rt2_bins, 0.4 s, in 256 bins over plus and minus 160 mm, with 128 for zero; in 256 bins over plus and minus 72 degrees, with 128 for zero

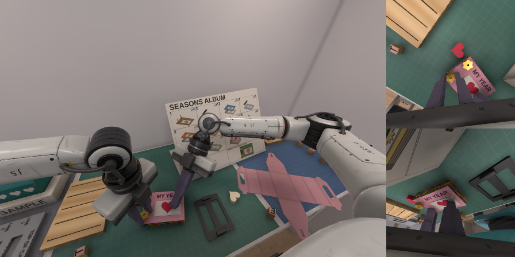R 348 -76 848, -31 58 -76, -88 -47 0, 0. L 359 16 845, 0 0 -100, 62 -78 0, 24. Base. Head -26 36. Camera 148 -38 1264, 73 -35 -58, -43 -90 0

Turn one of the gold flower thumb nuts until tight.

0 128 128 128 128 128 128 254 129 128 128 128 128 99 221 128 128 128 128 128
